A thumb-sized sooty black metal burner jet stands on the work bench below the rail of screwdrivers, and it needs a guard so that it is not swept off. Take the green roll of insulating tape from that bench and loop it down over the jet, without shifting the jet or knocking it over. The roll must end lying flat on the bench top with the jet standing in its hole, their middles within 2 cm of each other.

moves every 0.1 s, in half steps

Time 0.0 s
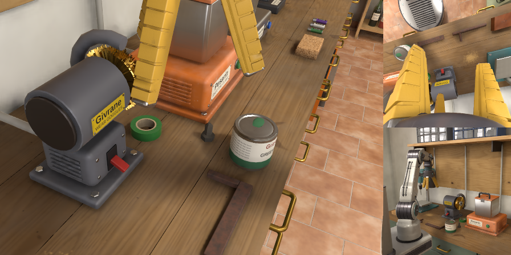C538 R502545330500600500457500410101e568480335

R500500502500500500491
R501500506500490500500
R502502510500474500500
R505504515500464500500
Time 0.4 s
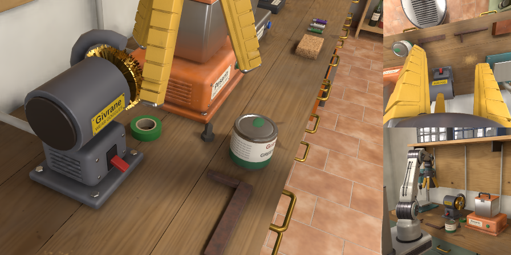C538 R502545331500600500469500405096e568480335

R506506523500462500500
R507510531500462500500
R508512539500462500500
R509514543500462500500
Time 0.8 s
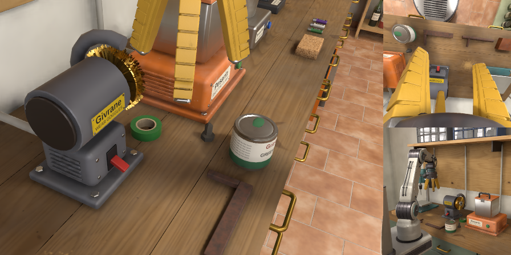C538 R503547337500600500494500400092e570480338

R509514545500462500500
R508514547500462500500
R510514547500462500500
R510514547500462500500
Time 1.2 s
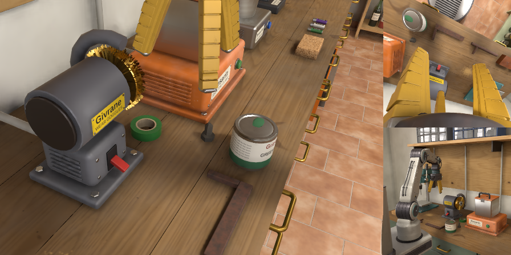C538 R505550346500600500523500403092e571479341

R510516547500462500500
R508518547500462500500
R506518548500462500500
R506518548500462500500
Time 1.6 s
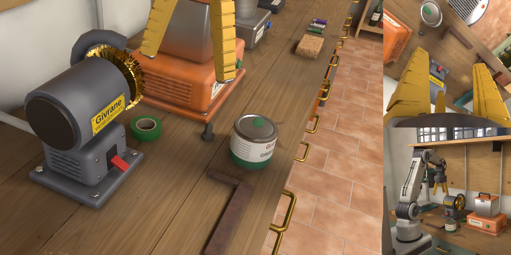C538 R507554356500600500550500413092e571479345

R503520546500462500500
R503520546500462500500
R501522544500464500500
R499524545500464500500
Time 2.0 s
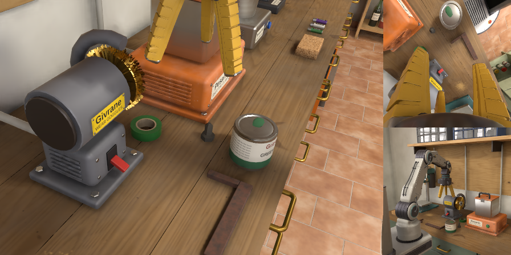C538 R507559367500600500575500433092e569481350

R499524543500462500500
R497524543500462500500
R495526541500462500500
R492528540500462500500
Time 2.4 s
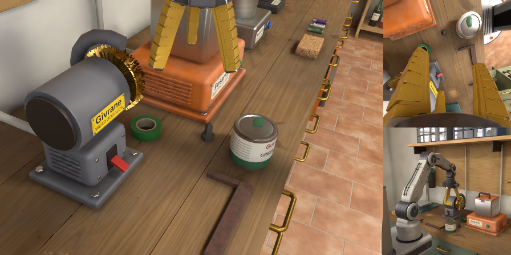C538 R506565376501600500591499458092e566484355

R490528540500462502500
R490530538500462502500
R488530536500462500500
R485532533500462500500
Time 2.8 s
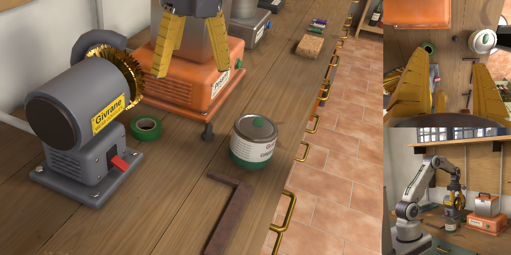C538 R503572384501600500599499486092e562489359

R483534531500462500500
R482532529500462502500
R482530525500462502500
R481528521500462502500
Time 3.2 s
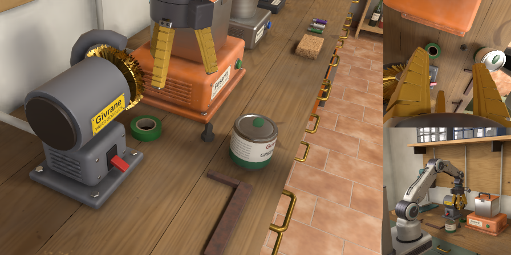C538 R499579390500600500599500515092e557495364

R483526519500462500500
R486522516500462500500
R490518512500462500500
R491512508500464502500
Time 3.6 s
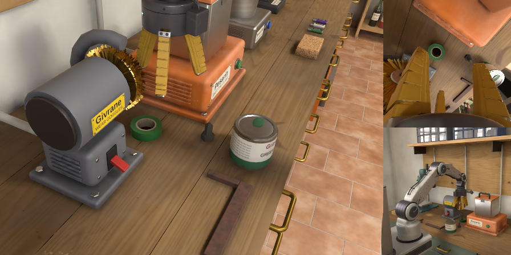C538 R496583393501600500592499539092e553500366

R493510505500464502500
R495506505500470500500
R497506505500482500500
hold
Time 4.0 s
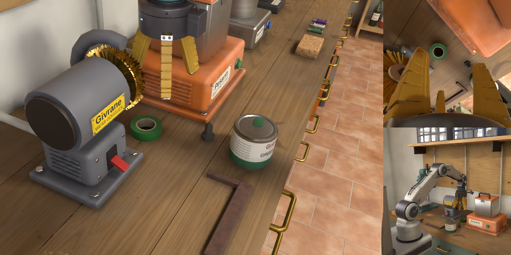C538 R495585394500600500581500558092e552502367

R500500502500498500500
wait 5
R502498502
hold
hold
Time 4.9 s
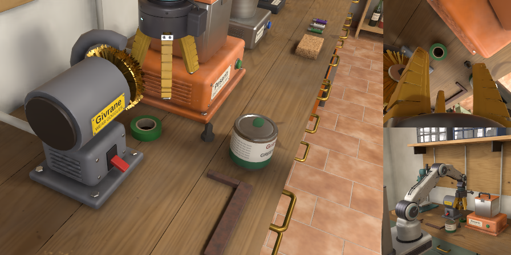C538 R495585394500600500581500559092e552502367

R502502500
R500514500
R498530500
R494550501
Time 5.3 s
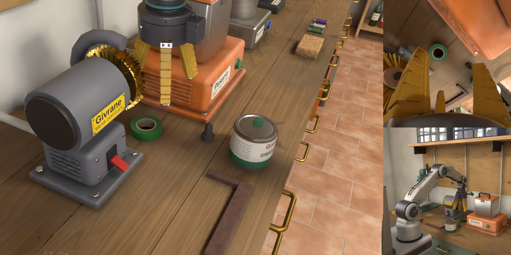C538 R495588394500600500581500559092e551504368

R492564501
R488570504
R485568506
R481560509
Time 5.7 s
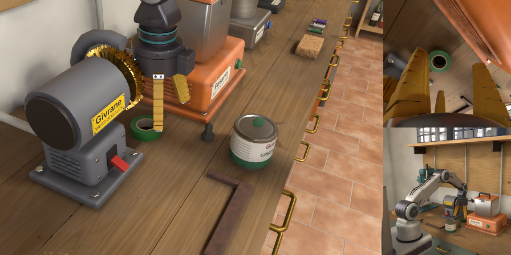C538 R491604394501600500581500559092e546513369

R480552511
R480540511
R483530511
R489520508
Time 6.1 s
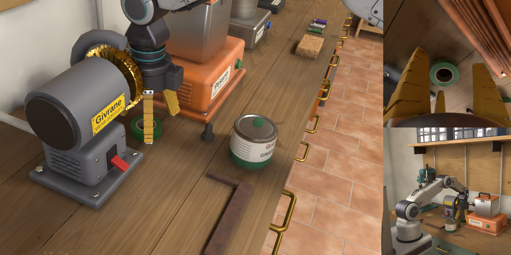C538 R487612396501600500581499559092e542523371

R493512505
hold
hold
R502500500500500502460
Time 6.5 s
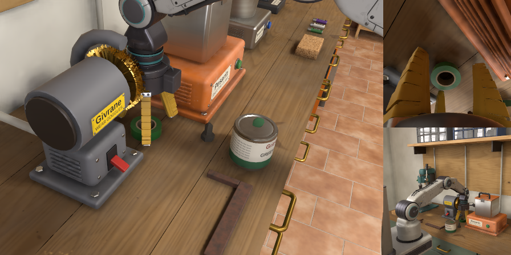C538 R486613397501600500581500559092e541525372

R500500500500500502460
R500498500500500500460
hold
R502500502500500500464
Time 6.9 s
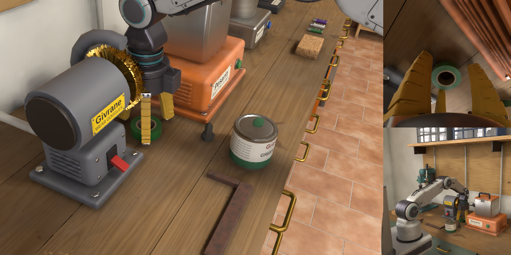C538 R486613397500600500581500559075e541525372

hold
hold
hold
hold
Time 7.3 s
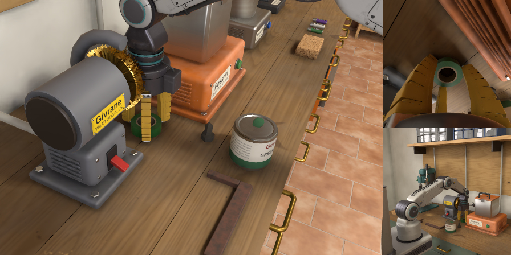C538 R486614397500600500581500559059e541525372

hold
hold
R502498500500500500490
hold
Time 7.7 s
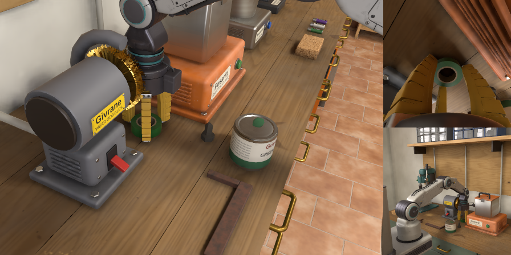C538 R486614397500600500581500559058e541525372

hold
R500500502
hold
hold
R508486497
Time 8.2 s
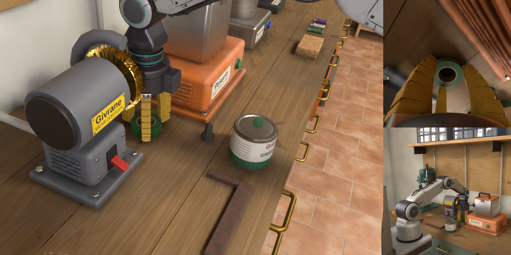C538 R486614397500600500581500559058e541525372

R517468493
R530448487500496500500
R546434483500492500500
R558428481500492500500
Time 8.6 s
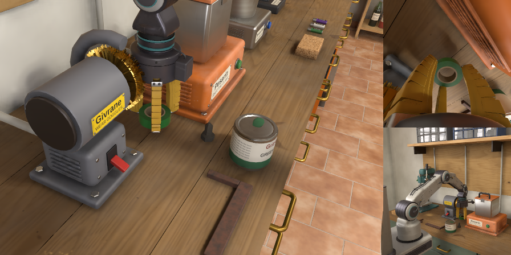C538 R492604394500600500579500561058e546512369

R566430483500492498500
R571444491500490498500
R575458498500490498500
R569472503500490498500
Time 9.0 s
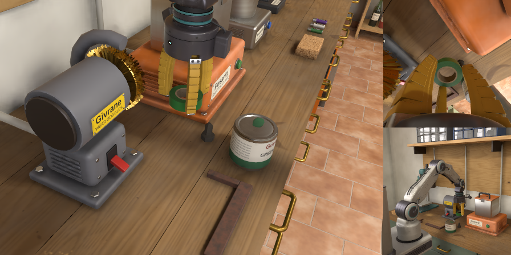C538 R507591392499600500575500566058e558495366

R559482505500492498500
R543496503
R531504501500498498500
R516510497
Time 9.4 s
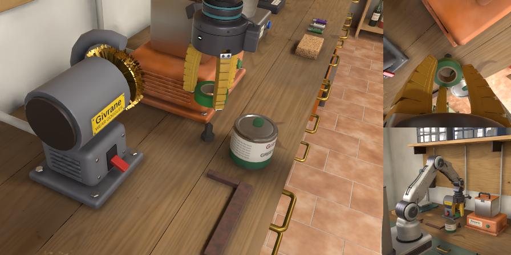C538 R517590392500600500572500569058e564490366

R508514497
R504512497
R502508498
hold
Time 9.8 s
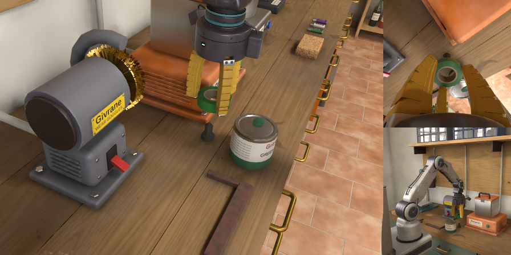C538 R518592392500600500572500569058e564490366

hold
hold
R498512502
R497528505
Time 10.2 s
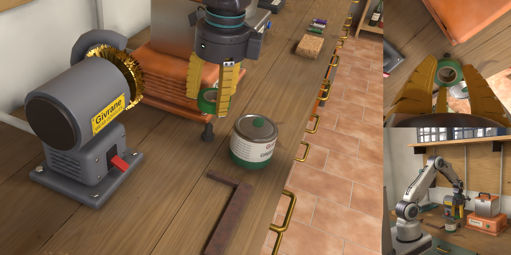C538 R518592391500600500572500569058e563491366

R497544505
R499552504
R499552504
R500546502
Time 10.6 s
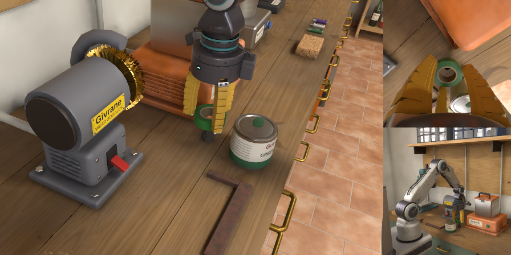C538 R517604392501600500572500569058e558496369

R502538500
R502530500
R500524502
R500522502
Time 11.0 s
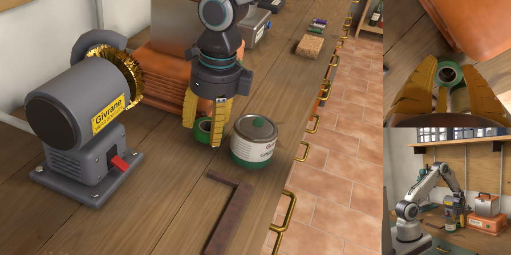C538 R517610392500600500572500569058e555500371

R500516500
R500510500
hold
R502502502
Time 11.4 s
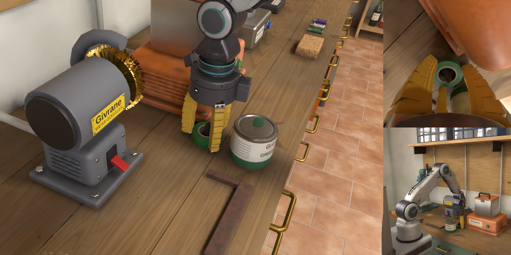C538 R517614392500600500572500569058e554502371

R502502502500500500500
hold
R502502500500500500515
hold
R502500500
R502490500
R500476502
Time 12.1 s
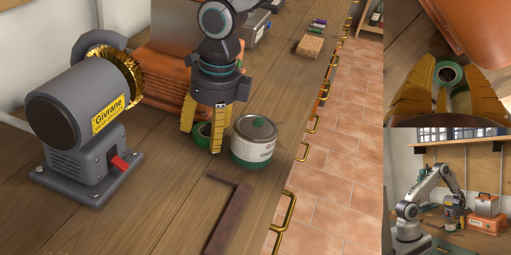C538 R517613392500600500572500569067e555501371

R500456502
R500440502
R500424500
R500414500
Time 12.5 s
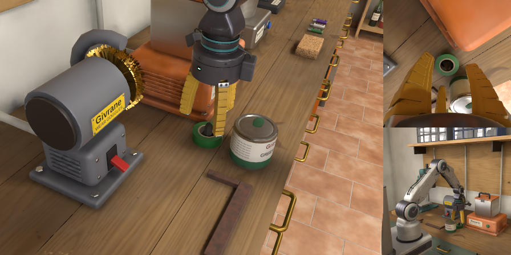C538 R517601392500600500572500569073e560494368

R500416500
R502430502
R502452502
R500472502
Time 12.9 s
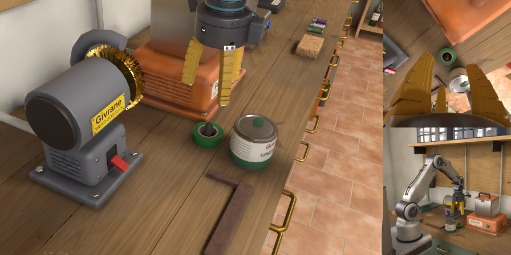C538 R517586392500600500572500569073e566488365

R500488502
hold
R500500500
R500500500
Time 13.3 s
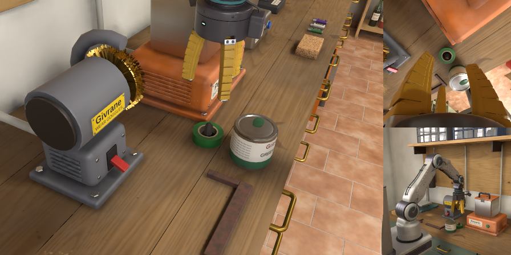C538 R517584392500600500572500569073e566487365

hold
hold
hold
hold
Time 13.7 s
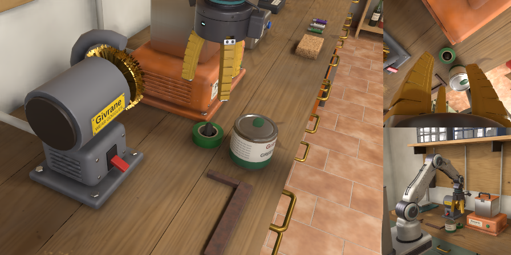C538 R517584392500600500572500569073e566487365

hold
hold
hold
hold
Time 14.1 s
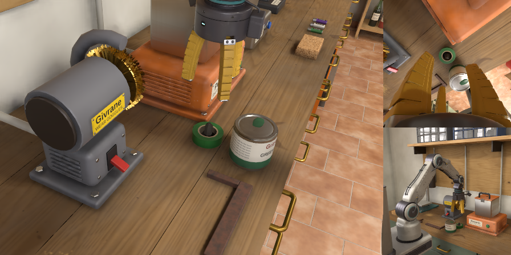C538 R517584392500600500572500569073e566487365

done
